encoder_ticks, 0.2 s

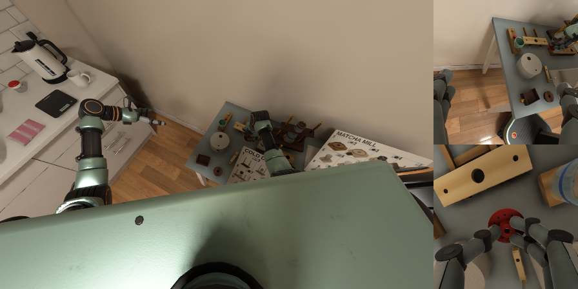R joints 10 4 76 3 -78 145, 504 -273 106, 13 -2 -99, -82 -56 -10, 10, tips 0 -14 145, 12 13 146, -12 12 146. L joints 19 21 83 66 -86 46, 574 217 314, 26 -70 -67, -75 -58 31, 126, tips 0 75 145, 12 -74 147, -12 -74 147. Torso joints 931. Base. Camera 114 -9 890, 42 -7 -90, -16 -99 0
2166,2097,2908,2087,1159,3701,10,0,-14,145,12,13,146,-12,12,146,2269,2292,2992,2800,1073,2572,126,0,75,145,12,-74,147,-12,-74,147,931,0,0,2048

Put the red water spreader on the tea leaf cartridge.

2093,2116,3089,2101,1135,3715,0,0,-5,141,12,5,143,-12,5,143,2270,2292,2992,2799,1073,2571,126,0,75,145,12,-74,147,-12,-74,147,931,0,0,2048
